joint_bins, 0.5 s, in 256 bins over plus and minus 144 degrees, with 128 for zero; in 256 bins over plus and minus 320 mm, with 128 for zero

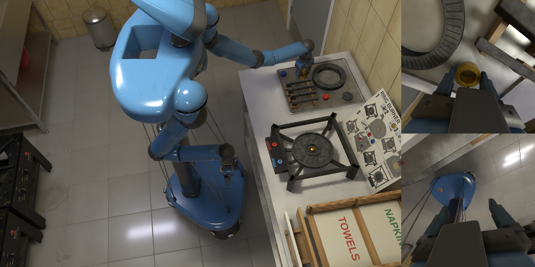R joints 0 -40 140 0 -100 0, 194 -215 73, 0 0 -100, 0 -100 0, 94. L joints 29 36 50 0 -87 -85, 567 491 31, -1 0 -100, -83 -56 1, 57. Torso joints 776. Base. Camera 351 -1021 1716, -17 53 -83, 98 12 -12

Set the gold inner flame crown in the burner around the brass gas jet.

128 128 128 128 128 128 255 126 126 146 128 112 124 126 128 128 128 128
